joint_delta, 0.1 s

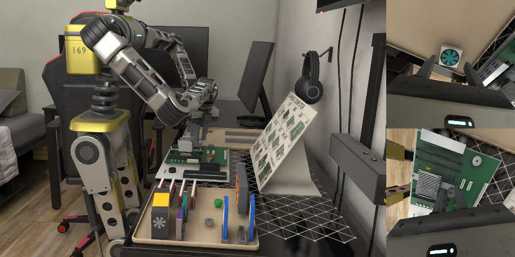R joints 44 5 -72 91 51 -92 -44, 333 76 850, -9 16 -98, 87 49 0, 20. L joints 79 69 -126 122 -123 55 -101, 280 291 814, 0 -1 -100, 24 -97 1, 67. Torso joints 477. Base. Camera 392 -1267 1228, -6 97 -25, 100 7 2

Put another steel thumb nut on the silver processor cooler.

R495500495490494509497480 B500500500
